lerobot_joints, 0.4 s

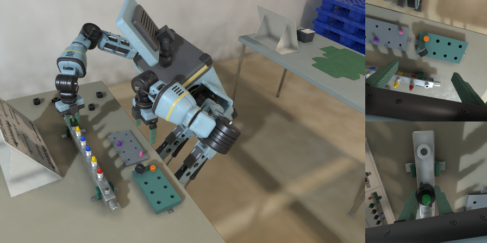R joints 150 16 -122 86 -60 70 136, 559 -87 96, 0 1 -100, -98 -18 0, 33. L joints 159 62 -92 120 120 -107 62, 382 291 257, 0 1 -100, 0 100 1, 110. Torso joints 323. Base. Camera 783 1100 994, -46 -65 -60, -85 52 8
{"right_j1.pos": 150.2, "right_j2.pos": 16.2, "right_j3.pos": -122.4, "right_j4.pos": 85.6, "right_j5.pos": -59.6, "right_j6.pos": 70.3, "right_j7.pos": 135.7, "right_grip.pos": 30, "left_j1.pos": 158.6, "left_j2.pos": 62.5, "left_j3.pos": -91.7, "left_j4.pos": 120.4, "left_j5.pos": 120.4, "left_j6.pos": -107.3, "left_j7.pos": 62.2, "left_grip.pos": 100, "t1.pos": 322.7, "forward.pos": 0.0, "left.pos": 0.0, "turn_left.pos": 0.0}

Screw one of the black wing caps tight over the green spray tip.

{"right_j1.pos": 151.6, "right_j2.pos": 14.9, "right_j3.pos": -125.0, "right_j4.pos": 85.0, "right_j5.pos": -56.9, "right_j6.pos": 69.2, "right_j7.pos": 156.0, "right_grip.pos": 52, "left_j1.pos": 158.6, "left_j2.pos": 62.5, "left_j3.pos": -91.7, "left_j4.pos": 120.3, "left_j5.pos": 120.4, "left_j6.pos": -107.3, "left_j7.pos": 62.2, "left_grip.pos": 100, "t1.pos": 322.7, "forward.pos": -0.1, "left.pos": 0.2, "turn_left.pos": 0.0}
